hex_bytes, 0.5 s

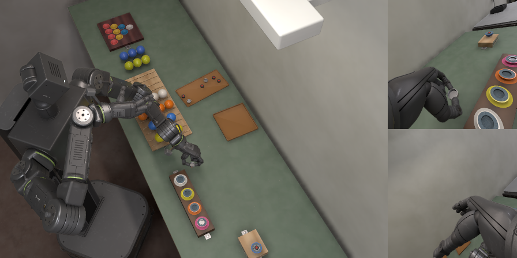R -221 1144 845, 35 28 89, 93 4 -38, 81, tips 13 -10 103, 18 89 104, 3 90 105, -11 90 102, -24 88 86. L -60 1632 828, -2 95 -32, -100 -1 5, 9, tips 14 -23 91, 15 -53 92, 5 -37 56, -8 -35 50, -18 -34 45. Base. Camera 1729, -3 85 52, 100 3 0

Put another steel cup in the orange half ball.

7FE8007F7800800800000800800800800800800800800800800800800800800800D14740A667788019AEEEB800800800800800800800800800800800800800800800800800800
